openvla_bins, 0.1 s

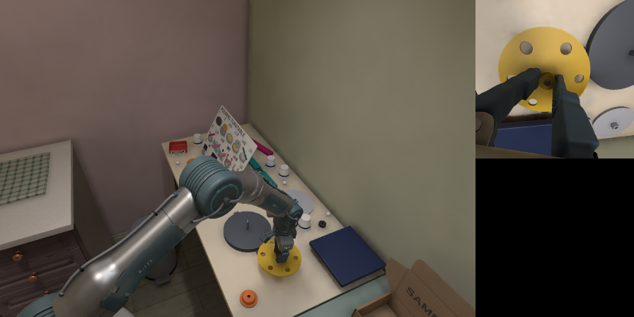R 151 340 1117, -1 73 69, -12 -68 72, 26. Base. Camera 1022, 0 -79 -61

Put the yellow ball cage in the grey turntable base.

118 114 135 128 128 128 1 128 128 128
